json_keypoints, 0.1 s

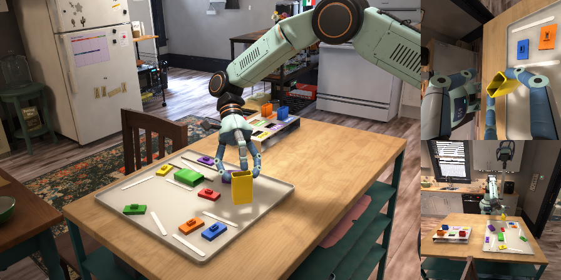R 459 217 141, -58 49 -65, 51 -41 -76, 59, tips 0 -37 147, 32 19 147, -33 18 147. Base. Camera -38 828 574, 64 -65 -40, -73 -68 -6
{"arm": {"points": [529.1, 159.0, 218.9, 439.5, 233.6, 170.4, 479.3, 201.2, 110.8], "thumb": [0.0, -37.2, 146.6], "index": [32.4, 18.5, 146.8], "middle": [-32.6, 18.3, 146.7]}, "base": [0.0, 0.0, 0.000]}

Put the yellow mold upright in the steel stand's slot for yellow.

{"arm": {"points": [529.1, 159.0, 219.0, 443.2, 230.5, 164.9, 475.6, 204.3, 116.5], "index": [29.0, 17.8, 146.1], "middle": [-30.1, 18.1, 146.8]}, "base": [-0.1, 0.1, 0.000]}
